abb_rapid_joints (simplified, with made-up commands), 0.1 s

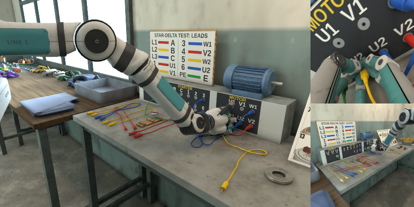R joints 6 82 57 144 42 23, 936 2 44, 93 29 -21, -20 -7 -98, 6, tips 0 -7 140, 9 -3 144, 10 8 142, -10 8 143, -9 -3 144. Torso joints 702. Camera 291 -667 403, 40 86 -31, 91 -42 -1
MoveAbsJ [6.3,82.1,57.4,144.4,41.9,22.6], v10, fine, tool0;
g_MoveTo 5.8;
Set_thumb [0.0,-7.3,139.6];
Set_index [8.9,-3.2,144.3];
Set_middle [10.2,8.1,142.3];
Set_ring [-9.7,7.7,143.0];
Set_little [-8.9,-2.7,144.0];
Set_torso [701.5];

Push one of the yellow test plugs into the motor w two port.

MoveAbsJ [6.0,83.4,54.7,143.6,40.7,23.8], v150, fine, tool0;
g_MoveTo 34.2;
Set_thumb [0.0,17.2,117.8];
Set_index [-34.3,11.1,91.4];
Set_middle [-16.5,-22.5,99.8];
Set_ring [17.8,-25.3,97.2];
Set_little [33.9,10.9,93.4];
